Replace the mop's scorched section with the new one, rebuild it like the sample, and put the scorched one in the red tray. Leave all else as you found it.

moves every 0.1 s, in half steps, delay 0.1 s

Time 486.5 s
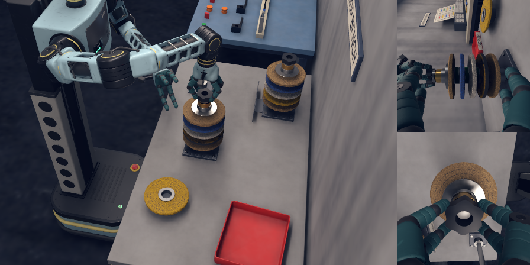C546 R503757539500600500401500513038t519473630i519527631m481526630r481474630e439698497 L473784568538505408498600505111t519566631i519434631m481434631r481566631e412782685

R498498499500364500500i500480494r500517495
R499498498500364500500
R498498499500364500500t499512497
R498498499500364500500e502510499
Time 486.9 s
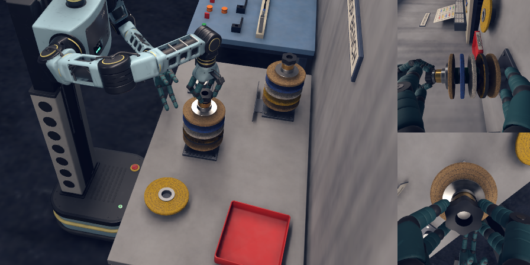C546 R503757539500600500424500435038t519473630i519527631m481527630r481474630e439701496 L473784568538505408498600505111t519566631i519434631m481434631r481566631e413782685

R500498500500364500500
R500498500501364498500
R500498500501364498500
R500498500500364500500
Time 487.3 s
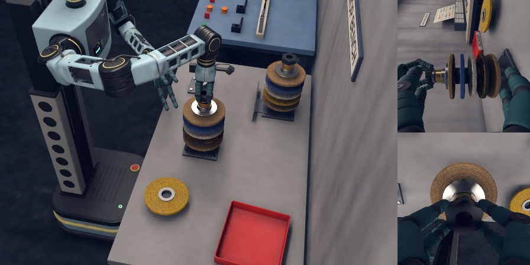C546 R503757539500600500497500400038t519473630i519527631m481526630r481474630e440703496 L473784568538505408498600505111t519566631i519434631m481434631r481566631e413782685

R500498500500364500500
R500498500500364500500e502506501
R500498500500366500500
R500498500500366500500
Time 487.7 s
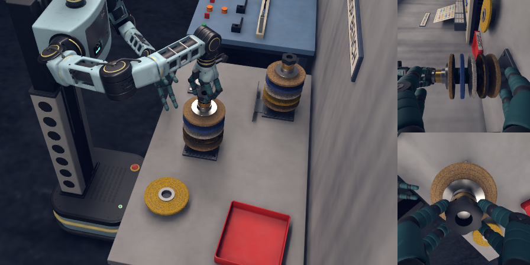C546 R503756539500600500572500431038t519473630i519527631m481526630r481474630e440706495 L473784568538505408498600505111t519566631i519434631m481434631r481566631e413782685

R500498500500364500500i501479493m501481494r501518494
R500498500502372501500
R499498502500410500500
R499498502500454500500t500514496i501478493m501480493r501520493
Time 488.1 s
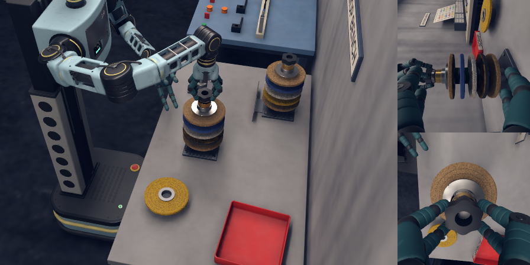C546 R503756539500600500600500503038t519473630i519527630m481526630r481474630e441707495 L473784568538505408498600505111t519566631i519434631m481434631r481566631e412782685

hold
Ri501477493m501479493r501521493
R498498501m501479493r501521493
Rt499511497i501483495m501484495r501516495
Rt500504499i500494499m500495499r500506499
Rt500499500i500501500m500501500r500499500
Rt500497500i500503500m500503500r500497500
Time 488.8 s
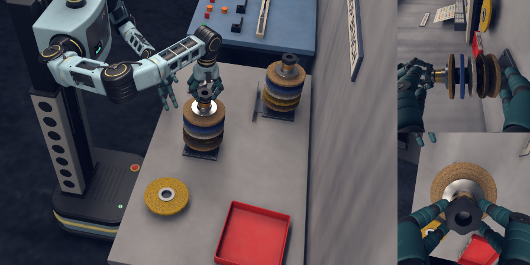C546 R503756539500600500599500515040t519472630i519528631m481527630r481473631e441708495 L473784568538505408498600505111t519566631i519434631m481434631r481566631e412782685

R498498501500508500500t500495500i500505500m500505500r500495500
R498498501500546500500
R498498501500590500500e499486504
R498500499500622500500i500502500m500502500r500498500
R498500499500634500500m500502500r500498500
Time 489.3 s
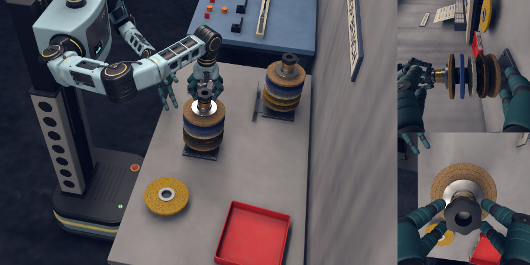C546 R503756539500600500600500491049t519467630i519532631m481531630r481468630e441707495 L473784568538505408498600505111t519566631i519434631m481434631r481566631e412782685

R498500499500636500500t499499501m500502501
R498498501501636498500
R498498501501636498500i500501501r500499501
R498498499500636500500m500501500
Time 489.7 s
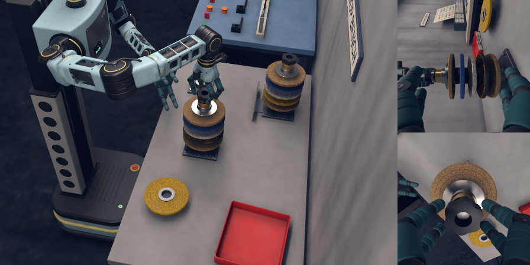C546 R503756539500600500561500421051t519466631i519533631m481533631r481467630e440705495 L473784568538505408498600505111t519566631i519434631m481434631r481566631e413782685

R498498499500636500500e497486503
R498498499500634500500
R498498501500634500500
R496498501500636500500
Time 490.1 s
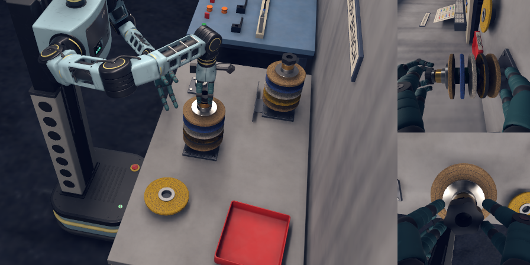C546 R503756539500600500483500401052t518466631i519534631m481534631r481466631e440703495 L473784568538505408498600505111t519566631i519434631m481434631r481566631e413782685

R496500501500636500500e498484506
R498500501500636500500
R498498499498636499500
R498498499500636500500
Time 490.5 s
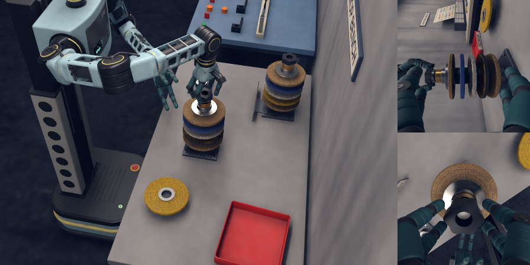C546 R503756539500600500416500446052t518466631i519534632m481534631r481466631e439700496 L473784568538505408498600505111t519566631i519434631m481434631r481566631e413782685

R498498499500636500500
R498498501500634500500e497482510
R498498501500634500500
R498498501500636500500
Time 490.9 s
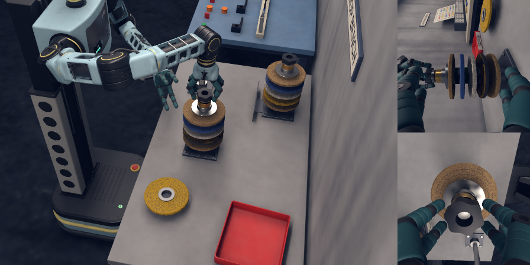C546 R503756539500600500404500526052t518466631i519534632m481534631r481466631e439698497 L473784568538505408498600505111t519566631i519434631m481434631r481566631e413782685

R498498499500636500500
R498500499500636500500
R498500499500636500500e498480514
R498498501500636500500
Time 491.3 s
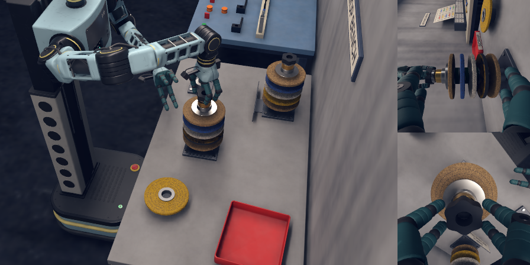C546 R503756539500600500455500589052t518466631i519534632m481534631r481466631e438695498 L473784568538505408498600505111t519566631i519434631m481434631r481566631e412782685

R498498501500636500500
R498498501500628500500
R498498499500588500500
R498498499500544500500
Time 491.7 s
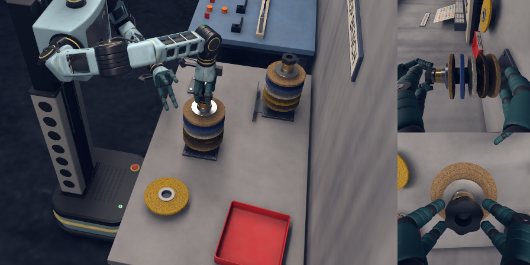C546 R503756539500600499535501594052t518466631i519534632m481534631r481466631e438691501 L473784568538505408498600505111t519566631i519434631m481434631r481566631e412782685

hold
hold
hold
Rt500505500i500495500m500495500r500505500
hold
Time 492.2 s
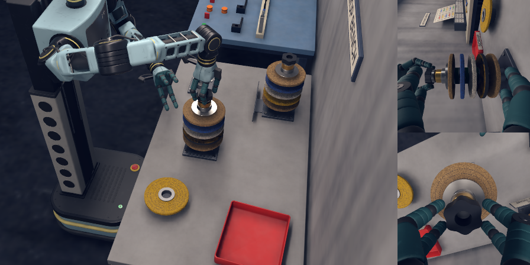C546 R503756539500600500552501585052t518466631i519534632m481534631r481466631e437691501 L473784568538505408498600505111t519566631i519434631m481434631r481566631e412782685

Rt500505500i500495500m500495500r500505500
R498500499500492500500t500504500i500495500m500495500r500505500
R498498499500454500500t500506499i500490498m500491499r500509498
R498498499500410500500t500517495i500474491m500476492r500525492
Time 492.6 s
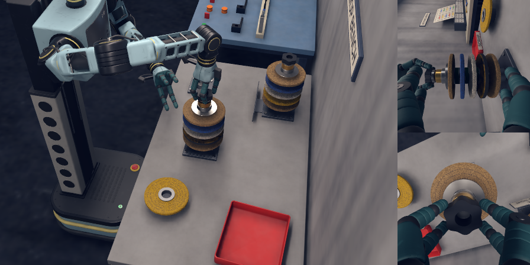C546 R503756539500600500551501586042t518471631i519529632m481529631r481471631e437691501 L473784568538505408498600505111t519566631i519434631m481434631r481566631e412782685

R498498499500378500500t500522492i500467486m500469488r500533487
R498498499500368500500t500520493i500470488m500472489r500530488
R498498499500366500500t500516495i500473490m500476491r500526491e504514493
R498498499500364500500t499513496i500477492m500479493r500522493
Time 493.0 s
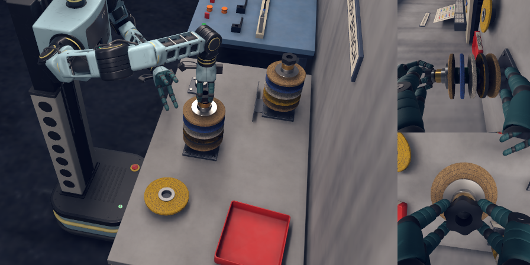C546 R503756539500600500490500600037t519474630i519527631m481526631r481474631e438694499 L473784568538505408498600505111t519566631i519434631m481434631r481566631e412782685

R498498499500364500500t499512497i500479493m500482494r500519494
R498498499500364500500t499510497i500481494m500483495r500517495
R498498499500364500500m500484495r500516495
R498498499500364500500i500481494
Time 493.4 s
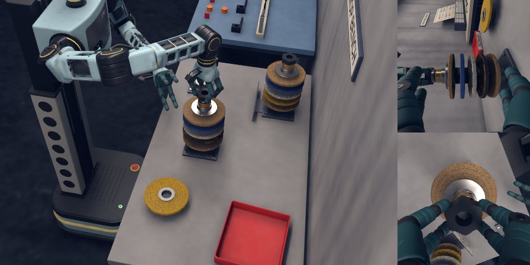C546 R503756539500600500420500560038t519474630i519528631m481527631r481474631e439697498 L473784568538505408498600505111t519566631i519434631m481434631r481566631e413782685

R498498499500364500500m500483495r500517495
R498496499500364500500i500479494e502508499
R498498499500364500500
R498498499501364498500t500511497i500479493m500482494r500518494
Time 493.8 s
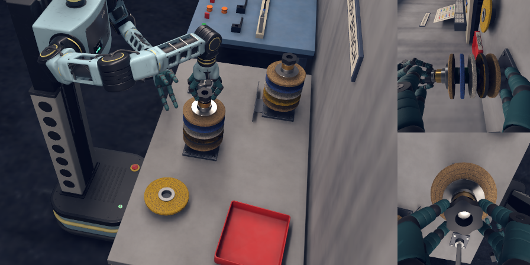C546 R503756539500600500402500481038t519473630i519528631m481527631r481474631e439700496 L473784568538505408498600505111t519566631i519434631m481434631r481566631e413782685

R498498499501366498500
R498498499500366500500
R500498500500364500500
R500496500500364500500t499512497i500478493m500481494r500520494
